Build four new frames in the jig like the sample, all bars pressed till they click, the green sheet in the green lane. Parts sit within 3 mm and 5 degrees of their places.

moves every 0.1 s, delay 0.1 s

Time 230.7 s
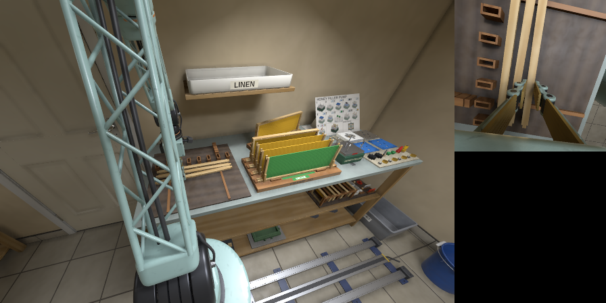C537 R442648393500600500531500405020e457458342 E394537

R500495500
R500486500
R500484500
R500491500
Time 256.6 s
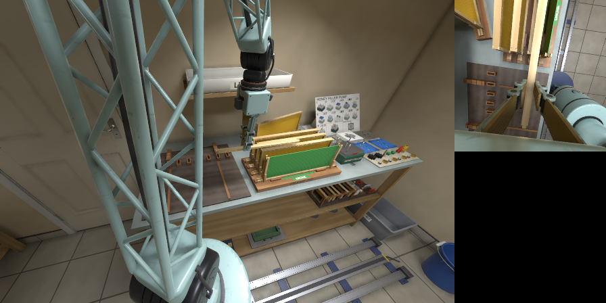C537 R527597391497600501526501403020e488445301 E394537

R560504504
R560504504
R561504505
R560504505
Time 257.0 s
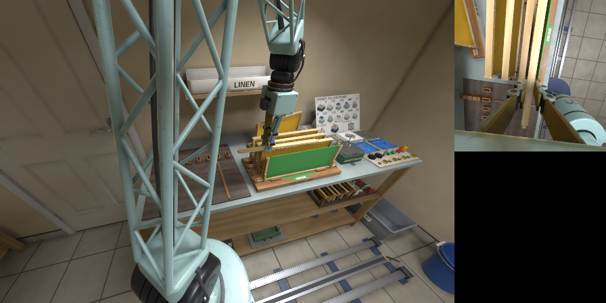C537 R548598393498600501526501403020e498447309 E394537

R557505505
R552505504
R543505503
R533505502
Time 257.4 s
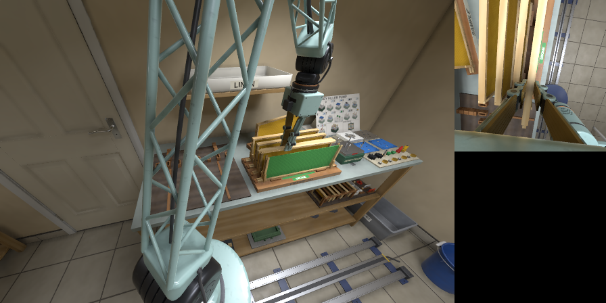C537 R573599395498600500526501403020e510451317 E394537

R522506502
R514506501
R507504501
hold
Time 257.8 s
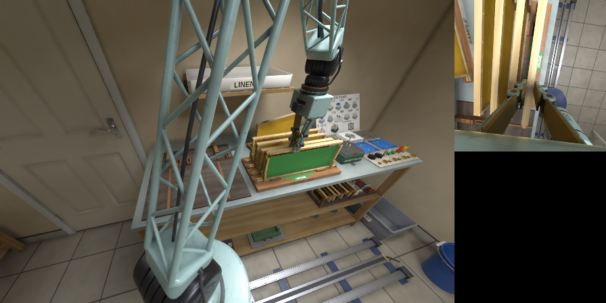C537 R582602395500600500526500403020e516453320 E394537

hold
R500500500
hold
hold
R500505500
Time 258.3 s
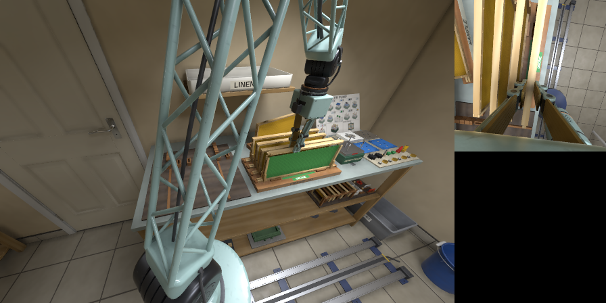C537 R582602395500600500526500403020e516453320 E394537

R500509500
R500511500
R500509499
R500508499
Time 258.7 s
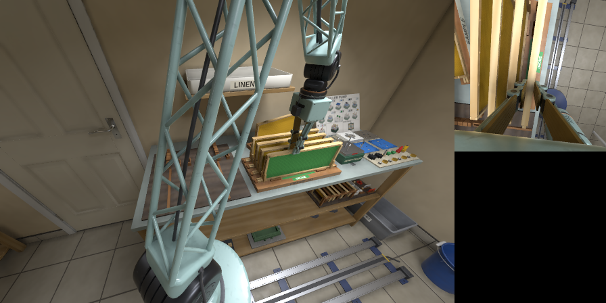C537 R582605395500600500526500403020e517454322 E394537

R500507500
R500507501
R499508500
R500510500
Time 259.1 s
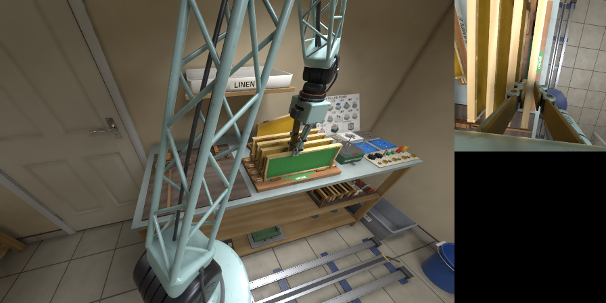C537 R582607395501600500526500403020e518455323 E394537

R500512500
R500513500
hold
hold
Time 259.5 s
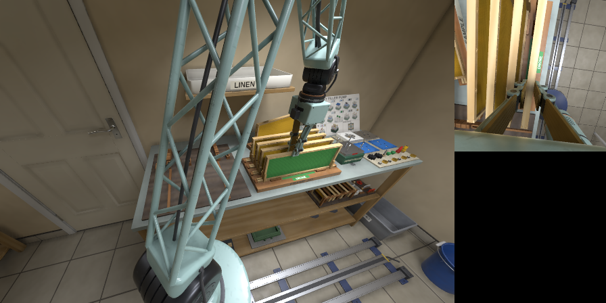C537 R582608395501600501525501403020e518455323 E394537

hold
R499506500
R499501500500500500510
R499500500500500500504
hold
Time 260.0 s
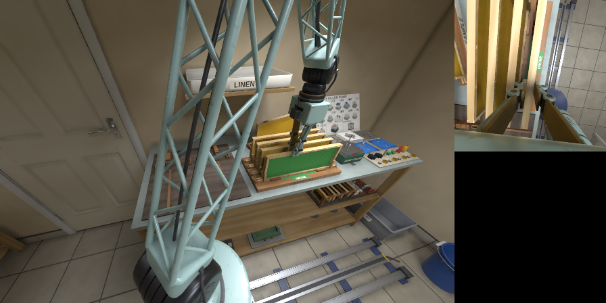C537 R582608395501600501525500403020e518454322 E394537

hold
hold
hold
hold
R500489500
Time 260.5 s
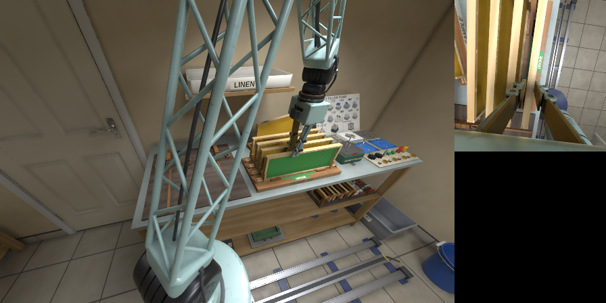C537 R581608395501600501526501403024e518454322 E394537

R500477500500500500540
R500462500500500500540
R500455500499500500540
R500453500499500500540
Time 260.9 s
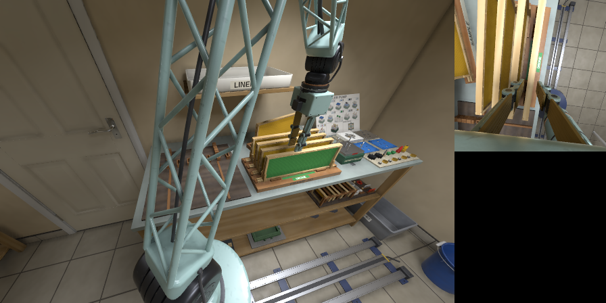C537 R581599395501600501526501403037e514452319 E394537

R499457500500500500540
R500466500500500501540
R500472500499500501540
R501481501499500501540
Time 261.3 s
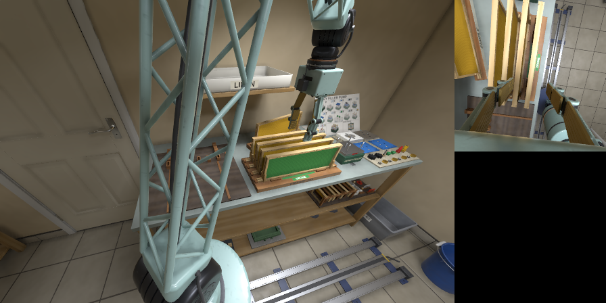C537 R581580395501600501525501403102e509450313 E394537

R500488500499500500540
R501494500500500500540
R500499500500499500538
hold
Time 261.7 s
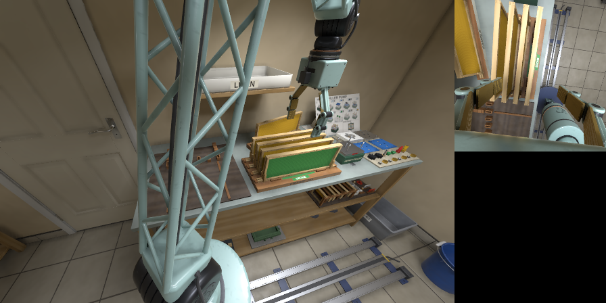C537 R581575395501600501526500403159e508449311 E394537

hold
hold
hold
hold
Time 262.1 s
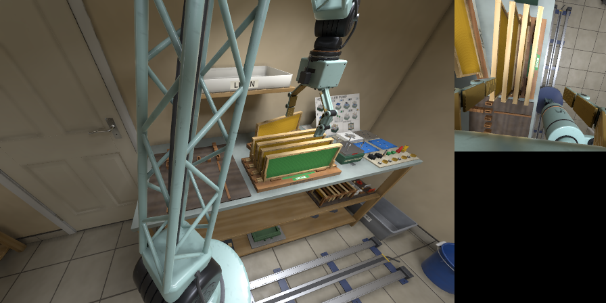C537 R581575395501600501526500404175e508449311 E394537

hold
hold
hold
hold
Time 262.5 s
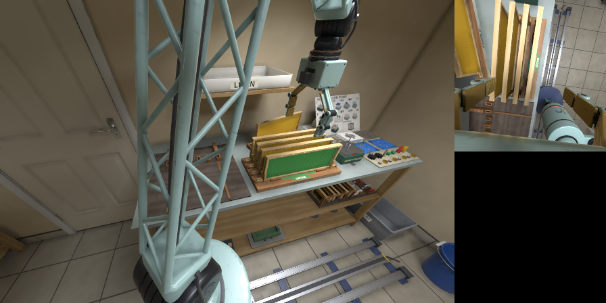C537 R581575395501600500526500404175e508449311 E394537

hold
hold
hold
hold
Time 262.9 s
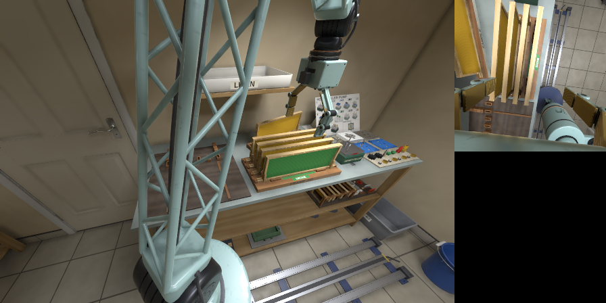C537 R581575395501600500526500404175e508449311 E394537

done
